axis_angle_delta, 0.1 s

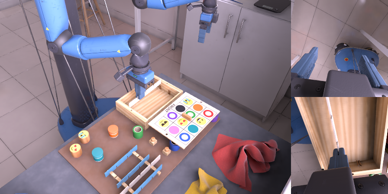R 376 -188 826, 0 1 -100, 96 -27 -1, 1. L 481 300 855, 0 0 -100, 0 -100 0, 94. Base. Camera 702 -821 1490, -31 65 -69, 90 43 0

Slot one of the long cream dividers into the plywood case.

right position: -0.1 0.0 -0.5; rotation: 0.03 -0.01 -1.00 0.8; gripper: 0.0
left position: 0.0 0.0 0.0
base: 0.0 0.0 0.0
